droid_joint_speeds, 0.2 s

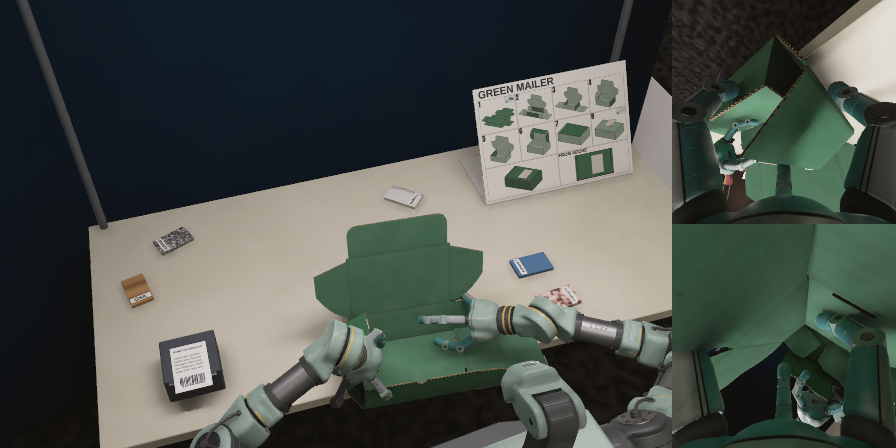R joints 47 53 -61 115 -133 31 83, 556 -121 60, 60 70 -38, -79 59 -16, 88, tips 0 -55 147, 41 25 148, -46 26 147. L joints 67 34 -61 122 -149 110 113, 482 66 85, 31 -34 -89, 38 90 -22, 103, tips 0 62 146, 55 -31 146, -46 -27 146. Torso joints 255. Base. Camera -369 395 1409, 67 -22 -70, -35 -94 -4

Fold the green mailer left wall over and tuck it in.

[0.00, 0.00, 0.00, 0.00, 0.00, 0.00, 0.00, 0.30, 0.000, 0.006, 0.000, 0.011, 0.003, -0.003, 0.000, 0.000, 0.000, 0.00, 0.00, 0.00, 0.00, 0.00, 0.00, 0.00, 0.52, 0.000, -0.097, -0.007, -0.108, 0.064, -0.013, 0.088, 0.053, -0.015, 0.000, 0.000, 0.000, 0.00]
